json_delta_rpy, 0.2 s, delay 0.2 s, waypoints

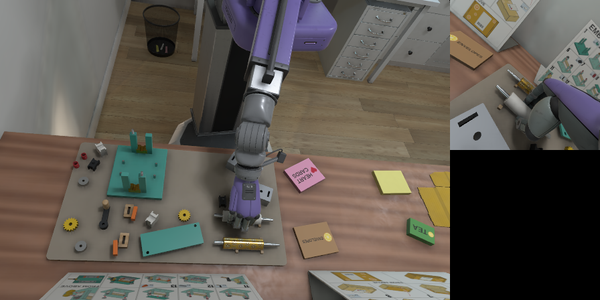R 619 -203 26, 1 0 -100, 99 -17 1, 20, tips 16 31 121, 19 67 122, 4 66 123, -13 66 120, -28 65 108. Base. Camera 885 -458 766, -52 28 -81, 23 96 18

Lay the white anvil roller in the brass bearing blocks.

{"arm": {"position": {"x": -2.1, "y": -2.0, "z": 4.6}, "rotation": {"roll": -0.3, "pitch": 0.3, "yaw": -0.2}, "grip": 0.07, "thumb": {"thumb_x": 6.0, "thumb_y": 41.4, "thumb_z": -25.6}, "index": {"index_x": 1.1, "index_y": -26.6, "index_z": -8.9}, "middle": {"middle_x": 0.1, "middle_y": -15.0, "middle_z": -6.0}, "ring": {"ring_x": 1.1, "ring_y": -9.7, "ring_z": -3.0}, "little": {"little_x": 0.0, "little_y": -1.4, "little_z": 0.0}}, "base": {"forward": -0.4, "left": 0.2, "turn_left": 0.0}}
